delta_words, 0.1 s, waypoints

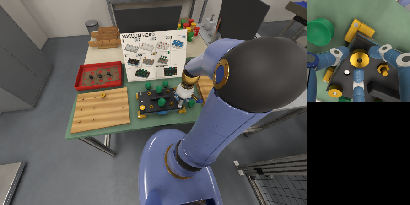R 158 570 369, 0 100 1, -99 0 -14, 35, tips 0 -25 146, 22 13 146, -23 12 147. Base. Head -9 57. Camera 636, 0 84 54, 100 0 0

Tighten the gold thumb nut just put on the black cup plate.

R down 1 ccw 52 close 1t500500500i500499500m500500500 B500500500 E500499
